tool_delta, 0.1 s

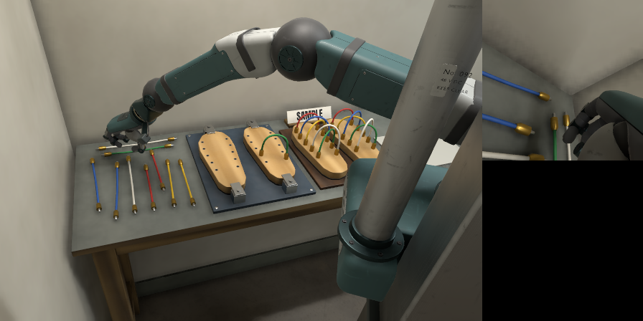R -270 587 783, 1 98 21, -96 -5 27, 17, tips 17 24 107, 17 69 108, 6 43 74. Base. Camera 612, 4 61 79, 100 -6 0

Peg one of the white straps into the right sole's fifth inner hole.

R501500507501499499499t500500500i500500500m500500500 B500500500
